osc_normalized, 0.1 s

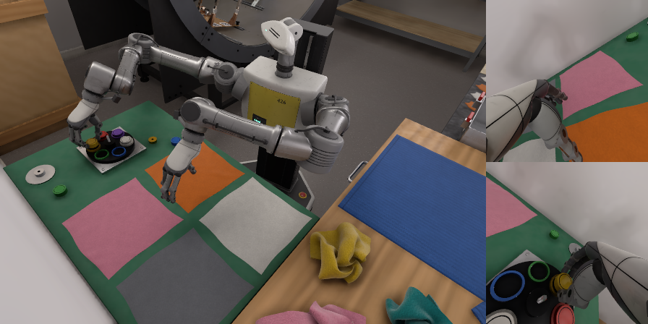R 624 -468 879, 0 0 -100, 98 -19 0, 30, tips 15 27 134, 25 73 135, 7 73 135, -12 47 60. L 623 -72 905, 0 0 -100, -100 0 0, 104, tips 9 10 133, 25 -112 135, 7 -113 135, -11 -113 131. Base. Camera 1041 351 1593, -62 -32 -71, -50 86 6

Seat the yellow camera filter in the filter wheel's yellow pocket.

[0.000, 0.000, -0.012, 0.000, 0.000, 0.000, 0.71, 0.000, 0.000, 0.000, 0.000, 0.000, 0.000, 0.000, 0.000, 0.000, 0.000, 0.000, 0.000, 0.000, 0.000, 0.000, 0.000, 0.000, 0.000, -1.00, 0.000, 0.000, 0.000, 0.000, 0.000, 0.000, 0.000, 0.000, 0.000, 0.000, 0.000, 0.000, 0.000, 0.000, 0.000]
